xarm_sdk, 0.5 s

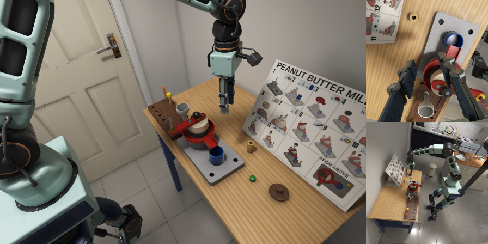R 567 -92 227, -1 0 -100, -90 -44 0, 42. Base. Camera 190 -466 640, 36 65 -67, 79 -59 -16
arm.set_servo_cartesian([566.9, -92.3, 226.8, 179.8, 0.3, -63.9])
arm.set_gripper_position(257)
base.move(0.0, 0.0, 0.0)

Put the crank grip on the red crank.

arm.set_servo_cartesian([611.0, -150.5, 133.2, 180.1, 0.0, -33.1])
base.move(0.2, 0.2, 0.0)
